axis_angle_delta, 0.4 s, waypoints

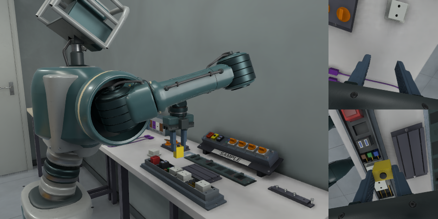R 366 -54 972, 0 -1 -100, 100 -7 0, 33. L 415 291 963, 1 0 -100, -99 -11 -1, 47. Base. Camera -203 -780 1288, 56 81 -18, 82 -57 -1

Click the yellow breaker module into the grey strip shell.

right position: -2.8 7.6 -2.1; rotation: 0.12 -0.06 0.99 3.4; gripper: 0.0
left position: 0.3 1.7 0.0; rotation: 0.98 -0.21 -0.06 0.2
